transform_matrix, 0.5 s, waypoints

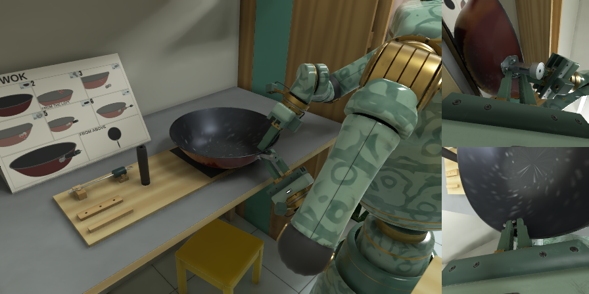R 363 134 99, 36 42 -84, 9 -91 -41, 9. L 344 137 75, 80 -22 56, -60 -27 75, 15. Base. Camera 24 830 537, 49 -71 -50, -82 -57 1
right matrix: 0.930 0.087 0.357 0.363 -0.076 -0.906 0.416 0.134 0.360 -0.414 -0.836 0.099; gripper: 0.009
left matrix: 0.013 -0.600 0.800 0.344 0.938 -0.270 -0.218 0.137 0.347 0.753 0.559 0.075; gripper: 0.015
base: 0.000 0.000 0.000

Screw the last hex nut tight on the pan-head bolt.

right matrix: 0.931 0.088 0.355 0.363 -0.073 -0.906 0.417 0.134 0.358 -0.415 -0.837 0.099; gripper: 0.006
left matrix: 0.336 -0.493 0.802 0.343 0.934 0.282 -0.217 0.138 -0.119 0.823 0.556 0.077; gripper: 0.012
